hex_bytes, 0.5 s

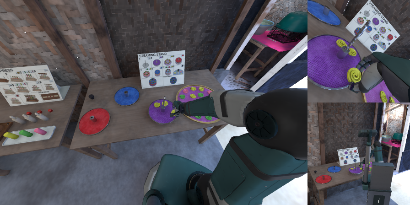R 157 629 393, 1 100 0, -9 0 100, 49, tips 15 15 124, 22 79 126, 4 77 125. Base. Head 24 53. Camera 708, 0 80 60, 100 0 0

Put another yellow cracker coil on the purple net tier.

C416C28217F9818565A63800800800800800800800800800800800800800800
